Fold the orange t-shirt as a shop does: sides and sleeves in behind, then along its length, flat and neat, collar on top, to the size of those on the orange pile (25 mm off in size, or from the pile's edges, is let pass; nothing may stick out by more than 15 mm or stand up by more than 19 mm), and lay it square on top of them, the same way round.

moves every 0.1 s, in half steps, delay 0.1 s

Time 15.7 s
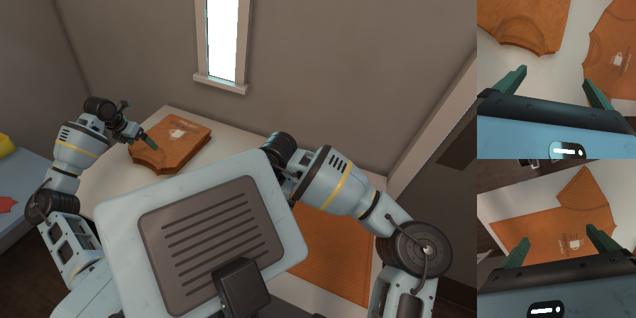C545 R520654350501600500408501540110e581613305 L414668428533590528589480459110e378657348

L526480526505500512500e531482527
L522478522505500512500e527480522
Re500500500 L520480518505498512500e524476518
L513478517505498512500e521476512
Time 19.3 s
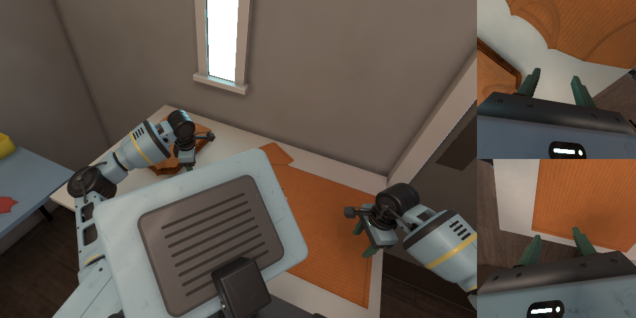C545 R596681340500600500495500600060e627631269 L461681410507600505505505400061e398653364

R551548492501530498500 L527544476495530509500
R545546493500528500500 L527544476498528508500
R541546493500526500500 L525544480499526506500
R535548495500522500500 L522546482498522503500
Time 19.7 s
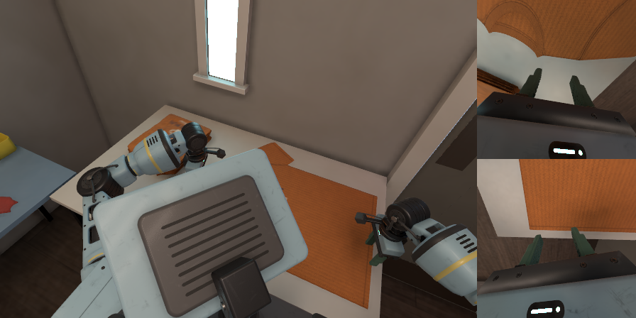C545 R607691338500600500519500598056e630636264 L467691404501600501482502402056e402656366

R530552496500518500500 L519550483497518501500e502514501
R525552496500514500500 L517554487500514500500
R521550496500512500500e506518494 L516552488500512500500
R517546498501512498500e504512498 L513548489500512500500
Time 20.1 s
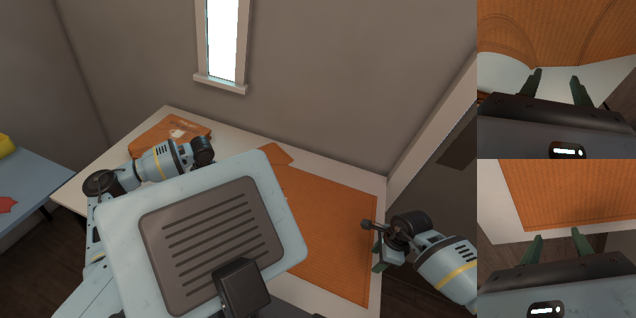C545 R614703337500600499532501595056e632641262 L471702401500600500468500405056e404660366

R514540499500510500500e503512499 L509542492501510498500
R511532497500508500500e503514499 L508536493501508498500
R505518498e502508497 L505520496
Re500500500
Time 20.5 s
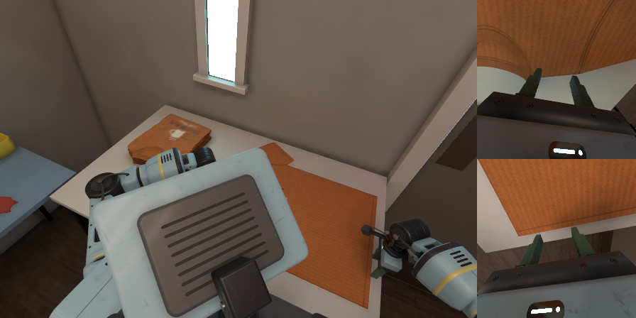C545 R617711336500600500540500592056e632644262 L474711399500600501461501408056e404663366

L500498500500500500500
hold
R500502500 L500502500
R500506500 L499506502
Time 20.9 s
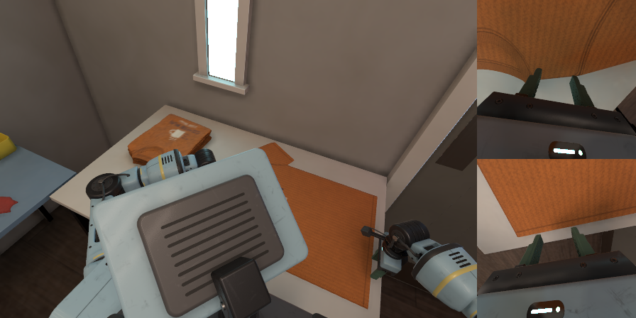C545 R617712336500600500540500592056e632644262 L474712399500600501460501408056e404664366

R499510502 L499510502
R497518501 L499516502
R496524502 L501522503
R496526502 L501526503
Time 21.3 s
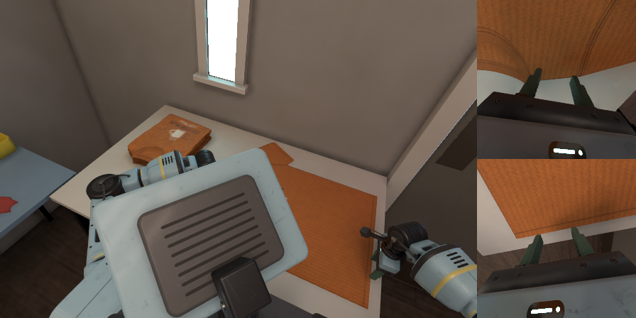C545 R617714336500600500540500592056e632645262 L474714399500600501460501408056e404664366

R496524502502500501500 L501524503497500501500
R496524502 L501524503
R497524501 L502524501
R497520501 L499518502
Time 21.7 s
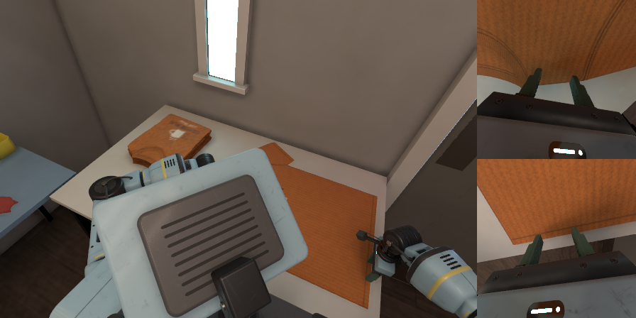C545 R616720337500600500540500592056e632647263 L474720400500600499460499408056e405667366

R497514501 L499512502
L500508500
hold
hold
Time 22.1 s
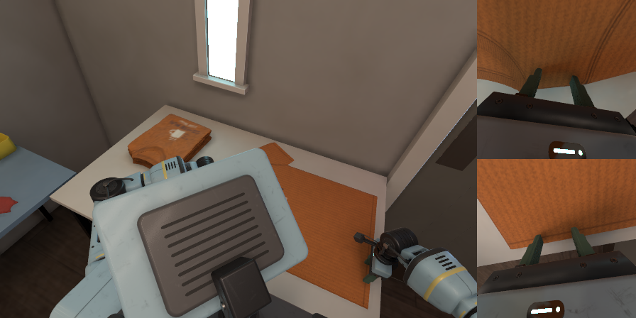C545 R616723337500600500540500592056e632649264 L474723400500600499460499408056e405668366

R500500500
hold
R500504500 L500502500
R500506500 L500506500
R500508500 L500508500
R500508500 L500508500
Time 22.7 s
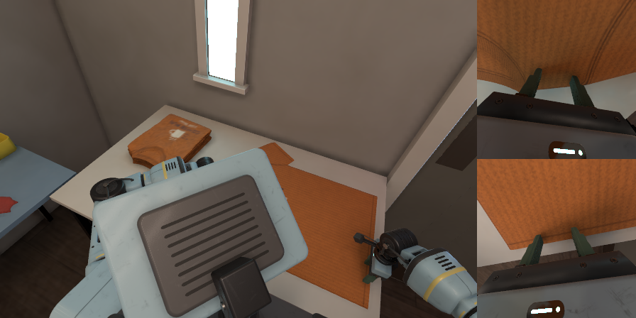C545 R616724337500600500540500592056e632649264 L474724400500600499460499408056e405668366

R500508500 L500508500
R500508500 L500508500500500500497
R500508500 L500508500500500500496
R500508500 L500508500
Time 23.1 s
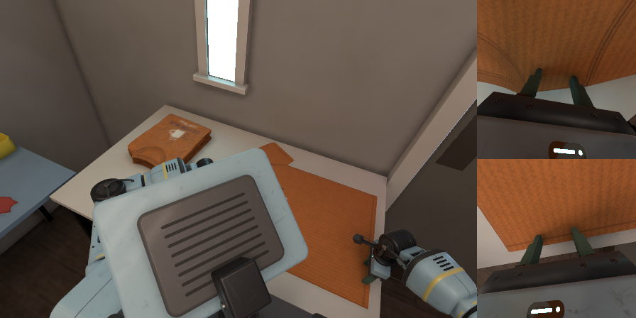C545 R616725337500600500540500592056e632650264 L474725400500600500460500408053e405669366

R502508501500500500497 L500508500500500500503
R502508501
R500508500
R500508500500500500494 L500508500497500501493
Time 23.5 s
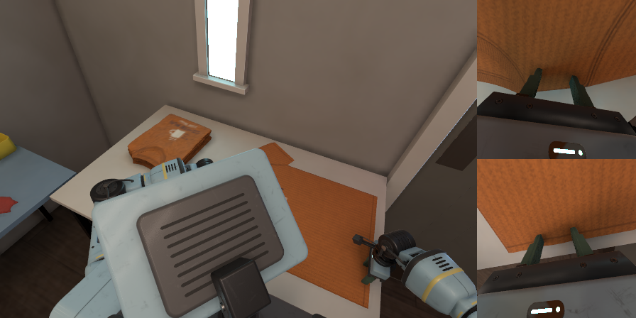C545 R616726337500600501540500592054e632650264 L474725400500600500460500408055e405669366

hold
hold
L498508499
R502508501500500500494 L498508499500500500494
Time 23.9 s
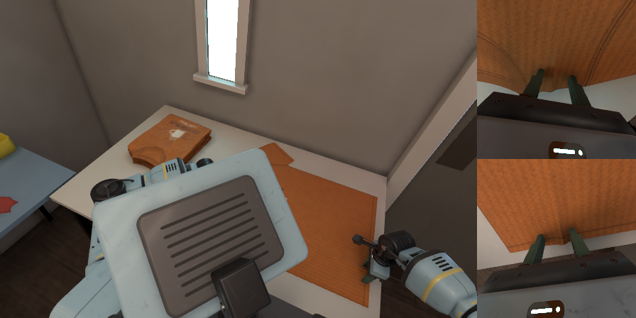C545 R616726337500600500540500592048e632650264 L474725400500600500460500408048e405669366

hold
R502506501500500500494 L498508499499500502493
hold
hold
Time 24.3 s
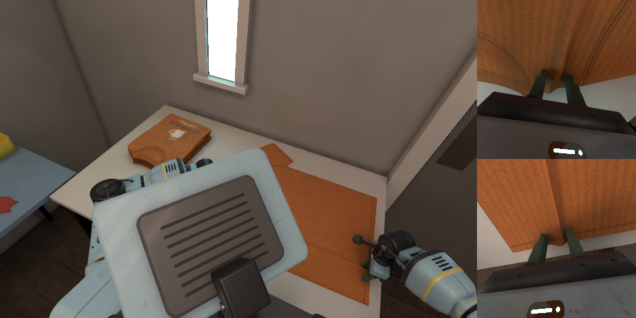C545 R616726337500600500540500592036e632650264 L474725400500600500460500408036e405669366

R500508500
R500508500500500500493 L500508500499500502494
hold
hold
